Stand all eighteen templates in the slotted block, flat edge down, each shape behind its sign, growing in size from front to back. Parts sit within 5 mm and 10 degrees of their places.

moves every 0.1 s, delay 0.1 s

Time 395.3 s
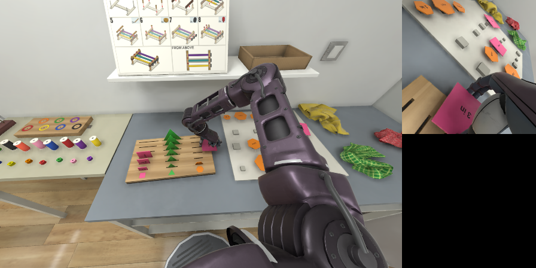C547 R507630352489599498599511512068t512499604i520580605m505580605r492535548l481535544e536543329 E472547

R499506499
R499504499
R500503499
R500502499
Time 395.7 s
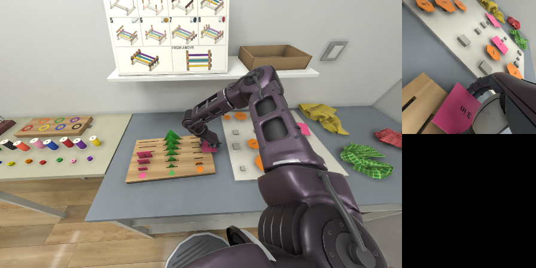C547 R507632352489599498599511512068t512499604i520580605m505580605r492535548l481535544e536545329 E472547

hold
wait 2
R499500498t500505500i499497500m500498500
Rt501500500i500499500m500499500
Rt500498500i500502500m500502500
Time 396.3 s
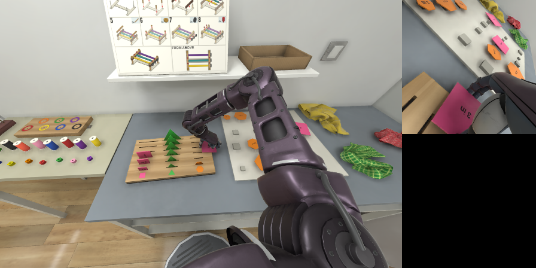C547 R507633352489599498599511512068t512499604i520580605m505580605r492535548l481535544e535545329 E472547

R500498499500500501500t500496500i500505500m500505500
R503495499499500507500i500504500m500504500
R505493499499500513500t500508500i500492500m500493500r500499508l501498507
R508492499498500517500t500513500i500487500m500488500
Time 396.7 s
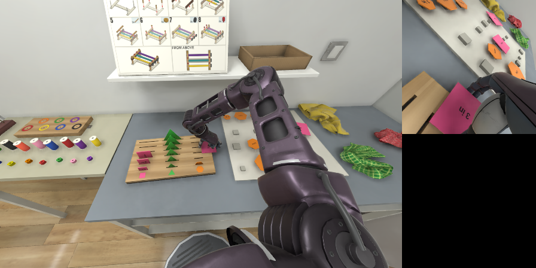C547 R507633352486599498598514512076t512495604i520584605m505584605r492535548l481535544e538545329 E472547

R509492500498500518500t500512500i500487500m500488500
R508494500498500518500t500511500i500488500m500488500r500500502
R507496500498500518500t500512500i500488500m500488500
R508497500498500517500t500505500i500498500m500498500l500500499e540513486
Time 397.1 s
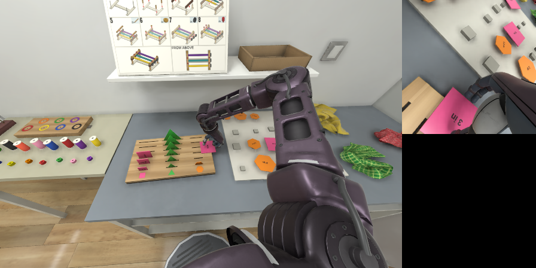C547 R509630352463593495592537511049t512508604i520569605m505570605r492534555l482533550e553544326 E472547

R508498500498500517500t501510499i499496500m500497499r500500498l500500498e540518484
R509499500498500517500t500503500i500497500m500497500r500499500l500500499e537519483
R508499500498500517500t500502500i500497500m500497500r500500501
R506500500499500512500t500507499i500494499m500494499r500500499l500500499
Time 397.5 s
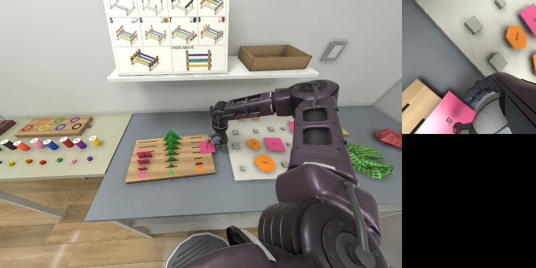C547 R512629352442581492581558510032t513518604i520562605m505564605r492534554l482533549e568550320 E472547

R504501500t500502500i500499500m500499500r500501500l500500501
R502502499t501507499i500496500m500497500r500500499l501500500e507507496
R502503499t500496501i500502501m500501501r500500501l500500501
R502503499i500502500
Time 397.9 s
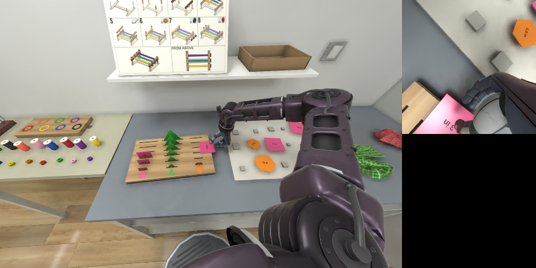C547 R514629353434574492574567509025t513522604i520559605m505560605r492534555l482533549e574553317 E472547

R502502500
R502502499t500498500
R502502499
R502502499
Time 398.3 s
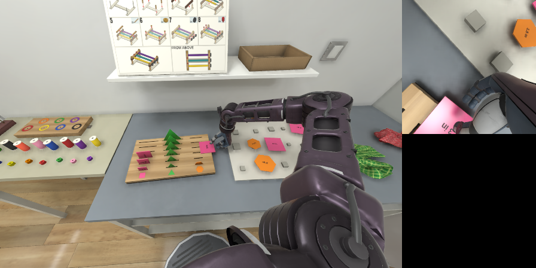C547 R515630353434575491574567509030t513518605i520561605m505561605r492534555l482533550e574554316 E472547

R502502500
hold
hold
R500500499
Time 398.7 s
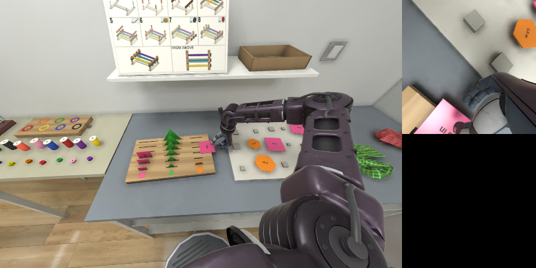C547 R516631353434575491574567509030t513518605i520561605m505561605r492534555l482533550e575554316 E472547

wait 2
R495503499501499501500t500505500i500496500m500495500
R491506499501498501500
R488507499t500505500i500496500m500495500
R488505499i500499500m500499499
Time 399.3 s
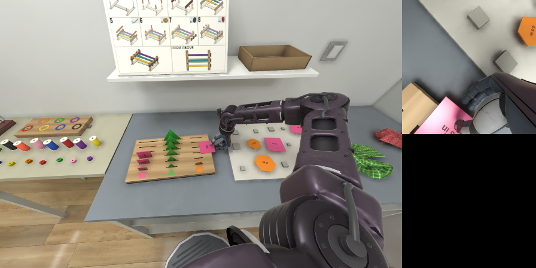C547 R514633353433574491573567511022t513522605i520557605m505557606r492534555l482533550e574555317 E472547

R489503498t500507498i500497499m500496498r500500499l501500499
R492501498t500502499i500499500m500498499r499500500l501500500
R495500498t501507498i499497499m500496499r500500499l500500499
Rt501510497i499495499m500494499r500500497l500500498
